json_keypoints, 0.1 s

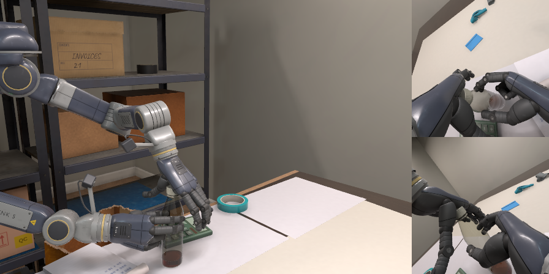R 483 392 116, -2 97 -24, 99 6 16, 39, tips 27 25 123, 24 81 125, 6 78 125, -10 43 56, -22 42 51. L 479 398 126, -23 -6 -97, -94 -25 24, 96, tips 15 37 106, 21 -129 107, 4 -130 108, -13 -131 104, -30 -123 86. Camera 1083 -56 499, -71 67 -24, 68 73 0
{"right": {"points": [484.8, 275.6, 144.8, 453.5, 390.2, 110.8, 511.9, 393.6, 120.2], "thumb": [26.7, 25.4, 123.1], "index": [23.5, 81.2, 125.4], "middle": [6.5, 78.2, 125.4], "ring": [-9.9, 43.0, 56.2], "little": [-22.1, 42.0, 51.0]}, "left": {"points": [506.6, 405.2, 242.8, 424.4, 383.5, 140.2, 533.4, 412.1, 112.4], "thumb": [15.1, 36.7, 105.7], "index": [20.9, -129.3, 107.5], "middle": [4.2, -130.4, 107.9], "ring": [-12.5, -130.6, 104.1], "little": [-30.2, -123.2, 85.7]}}

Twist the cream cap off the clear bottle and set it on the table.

{"right": {"points": [483.6, 275.1, 132.3, 458.7, 389.4, 97.4, 502.6, 392.1, 103.4], "thumb": [23.0, 73.5, 96.0], "index": [20.6, 46.4, 115.5], "middle": [5.2, 48.6, 113.6], "ring": [-10.0, 42.8, 56.0], "little": [-21.6, 41.6, 51.0]}, "left": {"points": [509.1, 407.9, 226.9, 423.2, 385.1, 127.6, 530.9, 413.6, 95.6], "thumb": [15.0, 35.8, 106.4], "index": [20.7, -128.6, 107.9], "middle": [4.2, -130.6, 107.8], "ring": [-12.1, -130.4, 104.8], "little": [-30.9, -124.8, 83.7]}}
